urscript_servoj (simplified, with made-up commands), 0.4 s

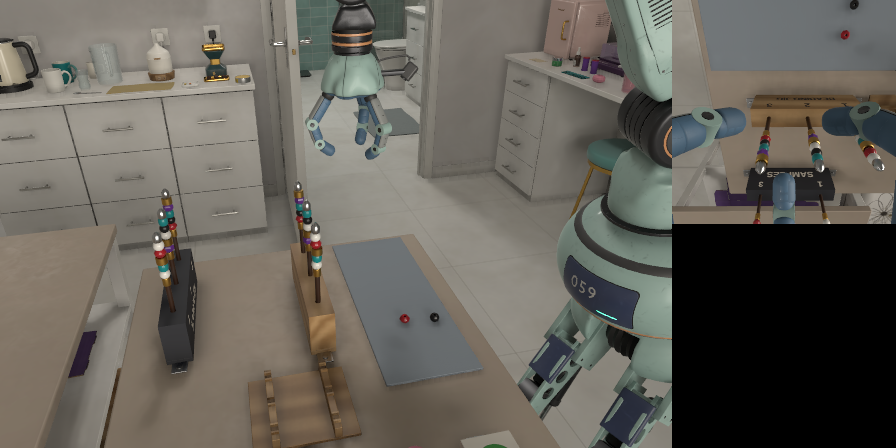R joints 28 14 92 5 66 -73, 424 -224 270, 0 0 -100, 73 68 0, 60, tips 0 -38 139, 33 19 139, -33 19 139. Torso joints 254. Base. Camera 816 456 562, -41 -78 -48, -88 48 -3
servoj([0.4953, 0.2486, 1.5990, 0.0809, 1.1604, -1.2753])
rq_move(148)
set_thumb([0.000, -0.038, 0.139])
set_index([0.033, 0.019, 0.139])
set_middle([-0.033, 0.019, 0.139])
set_torso([0.254])
set_base([0.000, 0.000, 0.0000])

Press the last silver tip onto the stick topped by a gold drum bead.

halt
